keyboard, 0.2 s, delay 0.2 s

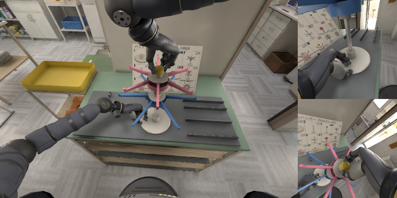R 36 258 346, 0 100 1, 85 0 53, 24, tips 15 25 124, 24 64 126, 6 64 125, -11 43 56, -22 42 51. L -31 588 331, 44 85 -28, -74 17 -65, 14, tips 15 -30 124, 23 -59 125, 6 -59 124, -10 -41 61, -22 -40 55. Base. Head 0 51. Camera 628, 0 78 63, 100 0 0

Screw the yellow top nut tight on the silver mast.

R> x15 L> x14
